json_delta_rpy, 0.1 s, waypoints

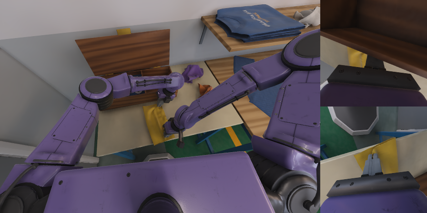R 272 -57 24, -5 34 -94, -12 93 34, 3. L 468 -36 24, -4 39 -92, 11 -91 -39, 2. Base. Head -6 60. Camera 116 -7 608, 49 -5 -87, -10 -100 0

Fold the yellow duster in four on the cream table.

{"right": {"position": {"x": 0.0, "y": -1.1, "z": 2.9}, "rotation": {"roll": 0.5, "pitch": -0.1, "yaw": 0.0}, "grip": 0.21}, "left": {"position": {"x": 0.1, "y": -0.1, "z": 2.9}, "rotation": {"roll": -0.8, "pitch": 0.0, "yaw": 0.0}, "grip": 0.21}, "base": {"forward": -0.2, "left": 0.0, "turn_left": 0.0}, "head": {"pan": -0.7, "tilt": -0.2}}
